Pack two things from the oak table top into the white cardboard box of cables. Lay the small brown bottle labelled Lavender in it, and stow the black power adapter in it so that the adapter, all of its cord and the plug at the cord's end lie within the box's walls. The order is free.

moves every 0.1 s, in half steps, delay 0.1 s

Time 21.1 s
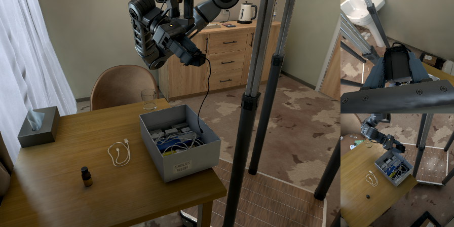C532 R519563423568557453444500417047e481590516

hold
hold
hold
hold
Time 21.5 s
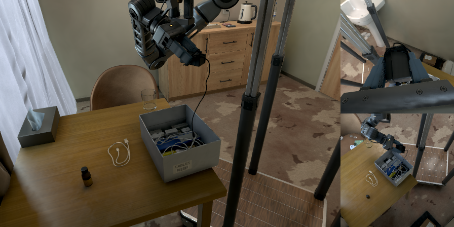C532 R519563423568557453444500417047e481590516

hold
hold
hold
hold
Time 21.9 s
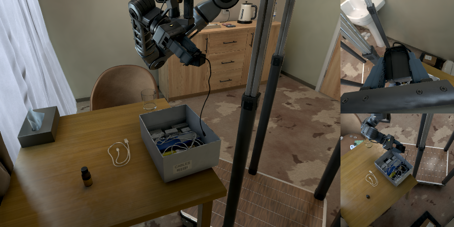C532 R519563423568557453444500417047e481590516

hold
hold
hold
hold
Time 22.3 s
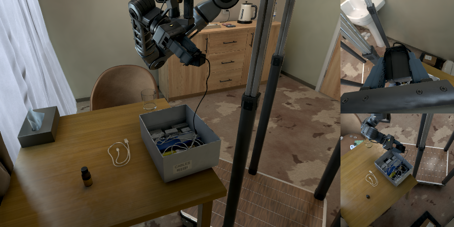C532 R519563423568557453444500417047e481590516

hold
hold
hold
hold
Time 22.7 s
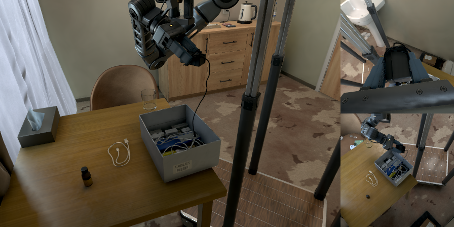C532 R519563423568557453444500417047e481590516

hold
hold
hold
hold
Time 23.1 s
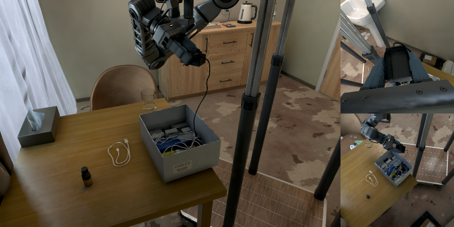C532 R519563423568557453444500417047e481590516

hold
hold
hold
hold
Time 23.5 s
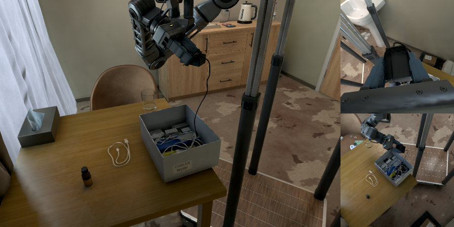C532 R519563423568557453444500417047e481590516

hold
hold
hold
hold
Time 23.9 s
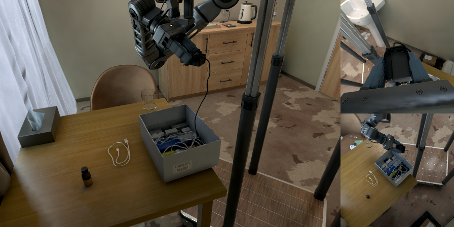C532 R519563423568557453444500417047e481590516

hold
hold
R500502497
R494512491502500501500
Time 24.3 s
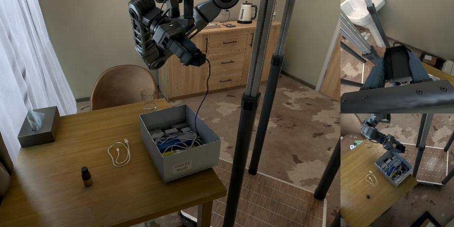C532 R519563423568557453444499417047e481590516

R486526479
R477538470502500501500
R468548463502500504500
R463554457
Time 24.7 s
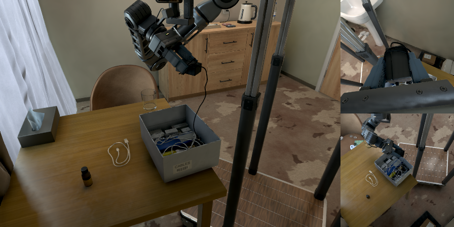C532 R515570418568558454444500417047e482592515

R459554454
R458552456502500501500
R459550459502500504500
R463548462
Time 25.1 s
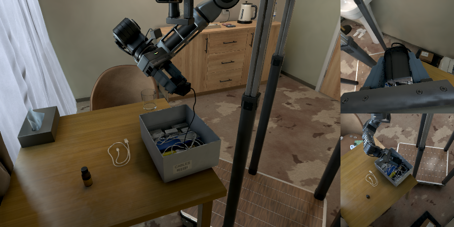C532 R505582409567559455444501417047e483592511

R476550479502502504500
R492554501502502504500
R508562526504502505500
R523568545505502506500
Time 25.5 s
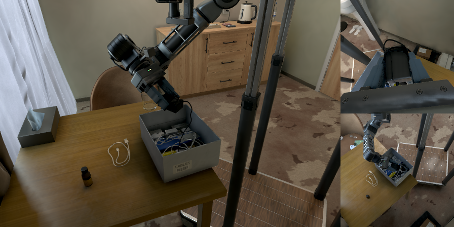C532 R501594406565561455443500418047e485594510

R532572557506502509500e550548553
R535574559506500509500
R537576561507500508500
R535576559505502506500
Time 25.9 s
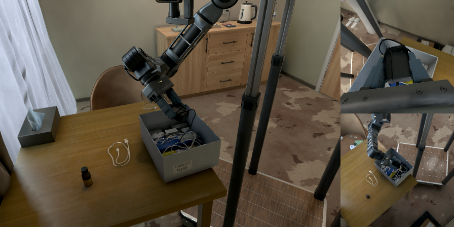C532 R507610417561567457442500418047e495604520

R531576556505502506500
R527574548505500506500e571538536
R519568537e557526528
R515564529505500504500e552522521
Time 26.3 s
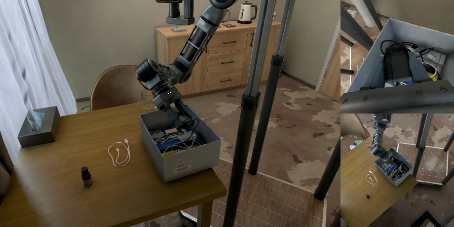C532 R513626428557570458441499419047e513615529

R513560522e545516517
R510554517
R506540512
R504524508502500501500
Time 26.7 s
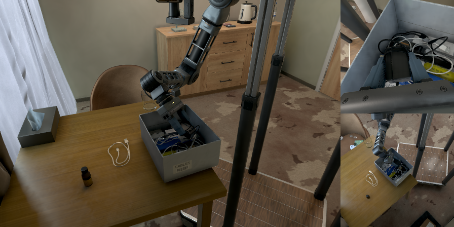C532 R515639432556571459441500419047e523619533

R502510504
hold
hold
R503496500
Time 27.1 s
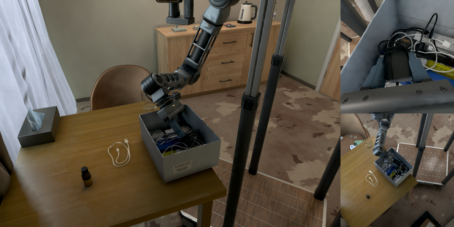C532 R515641433556572459441500419047e525619533

hold
hold
hold
hold
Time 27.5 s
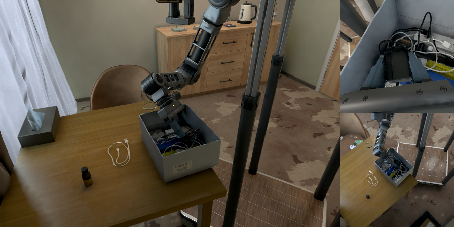C532 R515641433556572459441500419047e525619533

hold
hold
hold
hold
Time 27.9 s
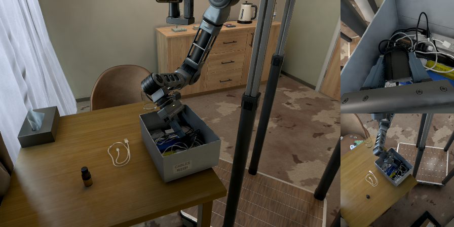C532 R515641433556572459441500419047e525619533

hold
hold
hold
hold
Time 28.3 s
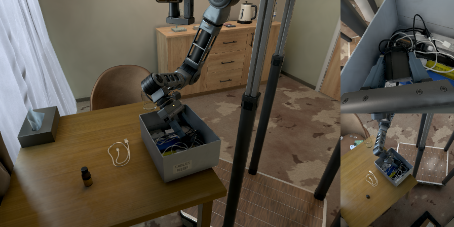C532 R515641433556572459441500419047e525619533

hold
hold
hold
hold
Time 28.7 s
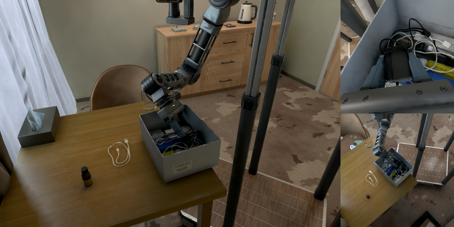C532 R515641433556572459441500419047e525619533

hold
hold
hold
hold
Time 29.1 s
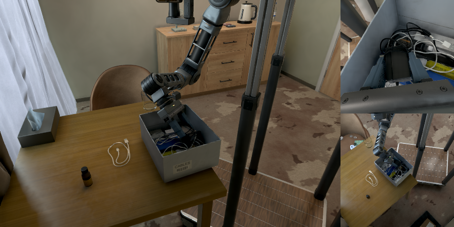C532 R515641433556572459441500419047e525619533

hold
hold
R502502501
R502506501
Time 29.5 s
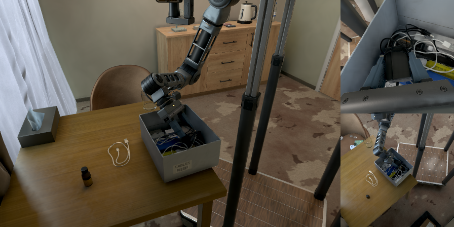C532 R515641433556572459441500419047e525619533

R503508500
R503510500
R502510501
R503496500
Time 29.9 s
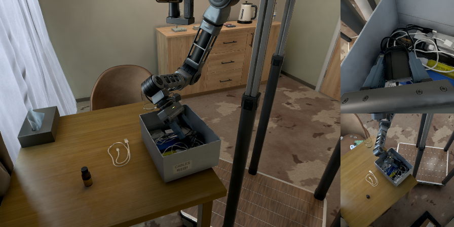C532 R515644433556571459441500419047e525619534

R503494500
hold
hold
hold
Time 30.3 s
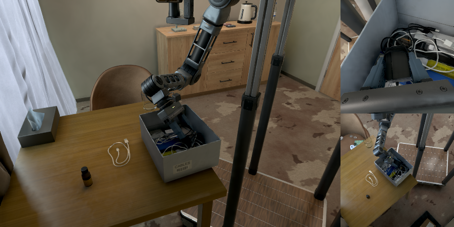C532 R515643433556572459441500419047e525620534

hold
hold
hold
hold
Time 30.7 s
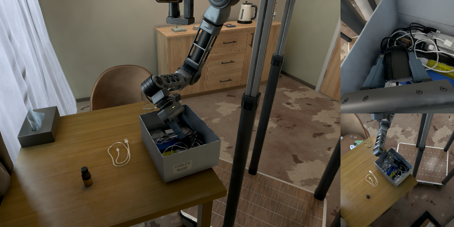C532 R515643433556572459441500419047e525620534

hold
hold
hold
hold
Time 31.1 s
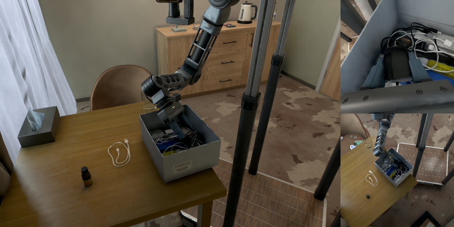C532 R515643433556572459441500419047e525620534

R503498500502500501516
hold
hold
R500498500499500502500
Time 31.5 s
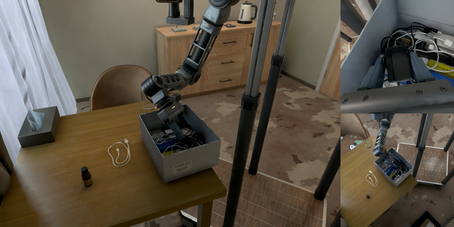C532 R515643433556572459441501419059e525619533

hold
hold
hold
hold
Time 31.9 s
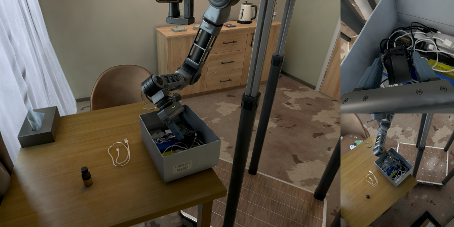C532 R515643433556572459441500419063e525620534

R503484500500502500500
R501468498498508499500
R493442492496516499500
R480422487494526498500
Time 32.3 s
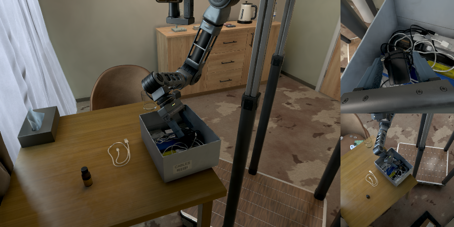C532 R515639433555572456438500422063e526620534

R460420477494532498500
R442432471492536497500e478494489
R423450462492538497500e464488491
R410466457492538497500e457484490
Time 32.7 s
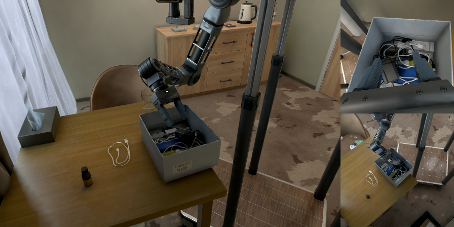C532 R505624428544568441421498439063e525620532

R399482451492536497500
R392492451492536497500
R387496450491538498500
R388498453491538498500
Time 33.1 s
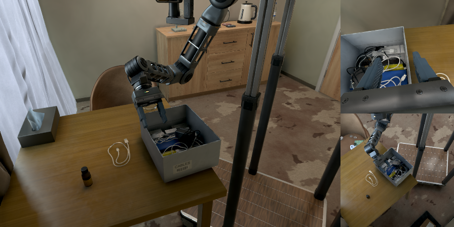C532 R483621418529564429408498461063e515616529

R389502454494534498500e455476483
R389508454494532498500e450472480
R392518454493530500500e457474475
R395526456494526501500
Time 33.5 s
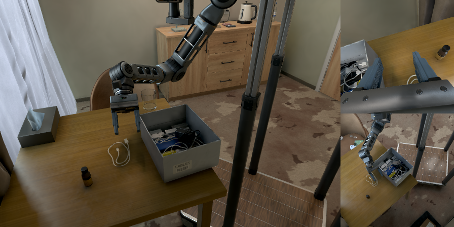C532 R460622408512560421401499484063e505611525

R397536460496522499500
R402542461497520500500
R412546464497516500500
R424546468497510500500
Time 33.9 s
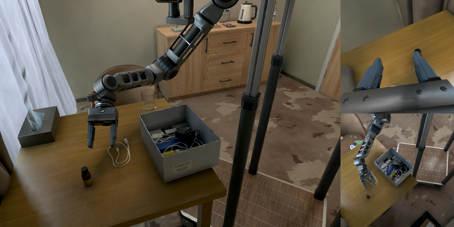C532 R439631399501558419400500499063e496605517

R443536479499506502500
R466522489500506503500
R485510496
R497502500500502500500
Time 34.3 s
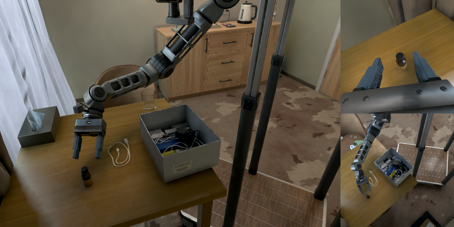C532 R428638395497557418400500503063e491599509

R502498501
hold
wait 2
R502506494
R502518487
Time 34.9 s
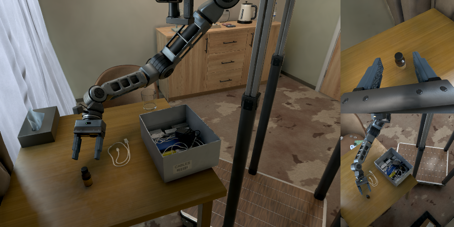C532 R428638395497557418400500504063e490599509

R501534478
R499546472502500501483
R501550473
R500544480
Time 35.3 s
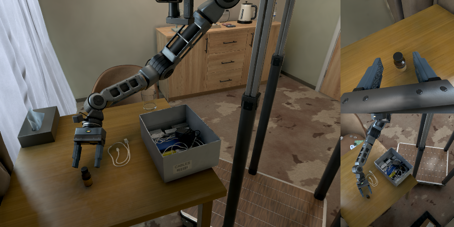C532 R427645390497558418400500504063e490598503

R501534488499500502500
R502524491
R502512497
hold
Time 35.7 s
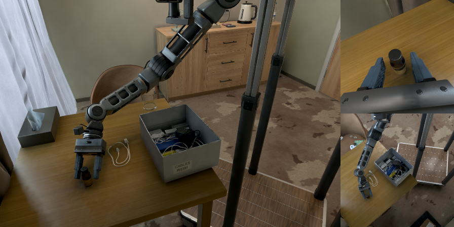C532 R427654387497557418400500504049e491597496

R502496501
R503496500500500500460
R503496500500500500460
R502496501500500500462
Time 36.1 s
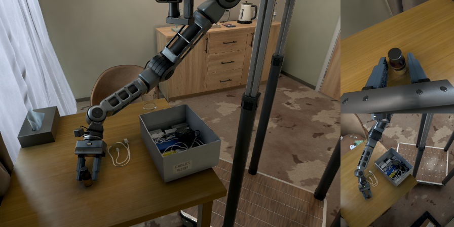C532 R427655387497557418400500504037e491597496

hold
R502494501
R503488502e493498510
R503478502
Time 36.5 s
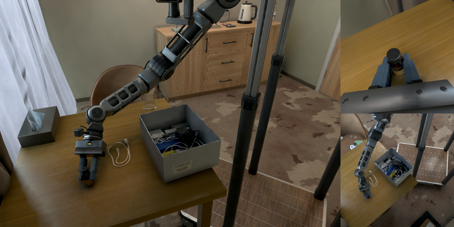C532 R427654387497557418400500504027e491597496

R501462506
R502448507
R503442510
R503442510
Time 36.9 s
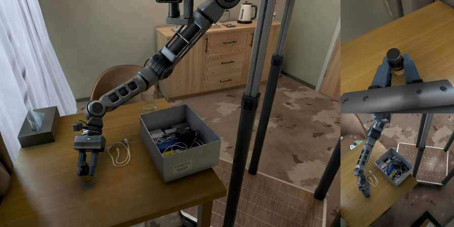C532 R427648388497558418400500504028e489597500

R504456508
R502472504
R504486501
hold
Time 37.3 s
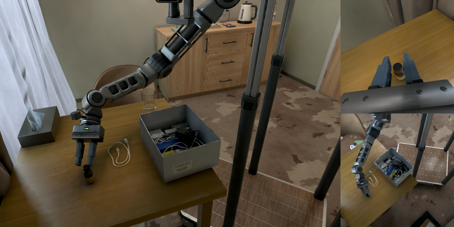C532 R427640389497558418400500504028e489597504

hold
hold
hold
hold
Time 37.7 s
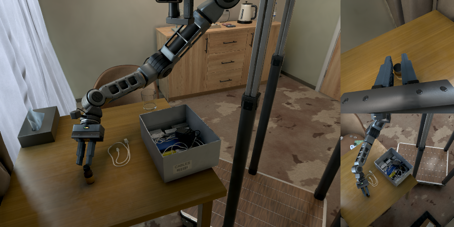C532 R427639389497557418400500503015e489597504

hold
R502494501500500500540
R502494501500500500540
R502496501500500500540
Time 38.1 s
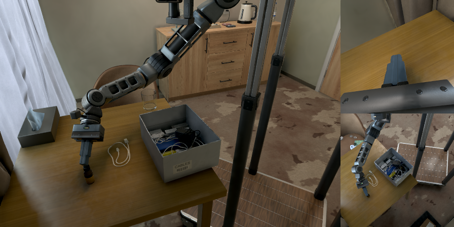C532 R427639389497557418400500503000e489597504

R503496500500500500540
R503496500500500500540
R503496500500500500539
hold
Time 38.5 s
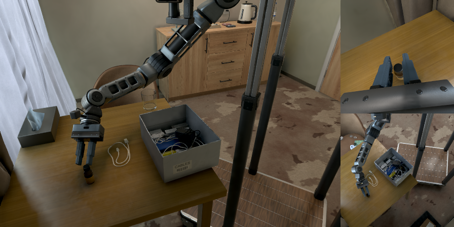C532 R427639389497557418400500504028e489597504

hold
hold
hold
hold
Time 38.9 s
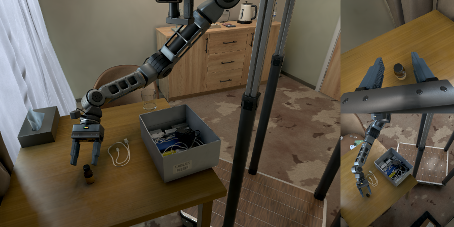C532 R427639389497558418400500504058e489597504

hold
R502504501
R503516502
R504532501
R506544502499502502488
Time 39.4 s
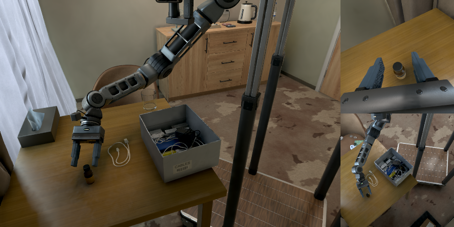C532 R427642390497557418400500504058e489597504

R506548502
R503542502
R502530501502500501500
R504522501
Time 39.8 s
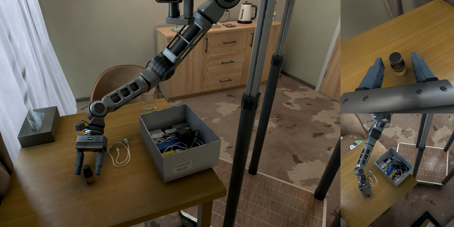C532 R428652390496557418400500504056e491599501

hold
R503500500
hold
R502496501500500500460
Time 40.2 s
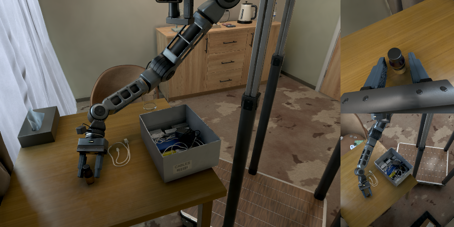C532 R428654390496558418400499504046e492599500

R502496501500500500460
R502496501500500500463
hold
hold
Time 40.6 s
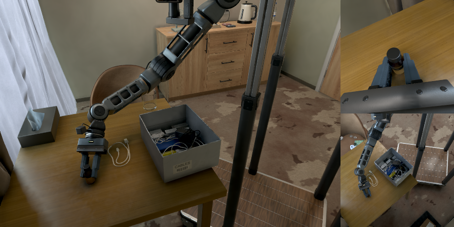C532 R428654390496558418400500504027e492599500

hold
R504492501
R503484502e494498511
R502470504
R501454508
R503444510
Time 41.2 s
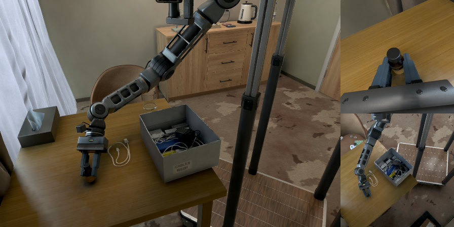C532 R428652390496558418400499504027e491599502

R503440510
R502448507
R502462507
R503478502
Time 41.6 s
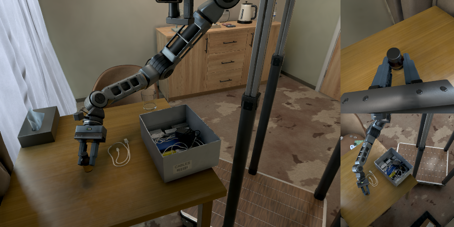C532 R428641392496558418400499504027e490599506

hold
hold
hold
R503482502502498501500
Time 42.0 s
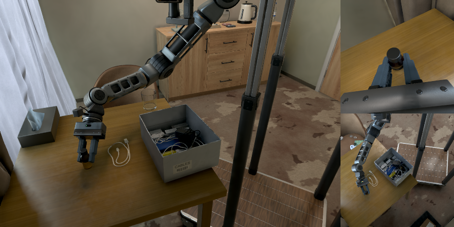C532 R428639392496558418400500504027e490599507

R506466505503498502500
R516442512509494504500e483486522
R527426521515490506500
R539420532522486511500
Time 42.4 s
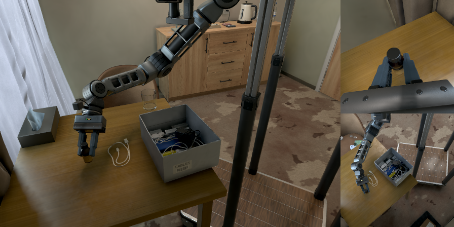C532 R430631394497561421400497501027e489598509

R551432539528482513500
R558448546532482514500
R561466549532482514500e483480530
R566480552532480514500e484482531
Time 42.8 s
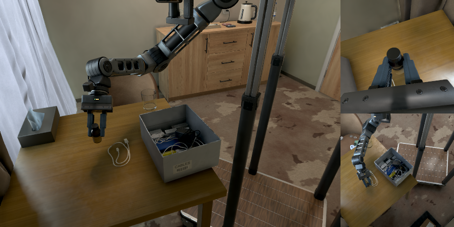C532 R440618402499575434401488488027e485594516

R566490555532480514500e488486526
R565498554532482514500e490490523
R565500554532482511500e491488518
R565502554533480513500e491486516
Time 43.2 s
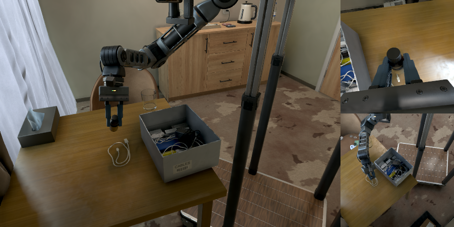C532 R453617413498588452406482472027e482591522

R563500555532480514500e489484514
R565500554532482514500e489486512
R565500554532482514500e487484508
R562502554532482514500e486484502
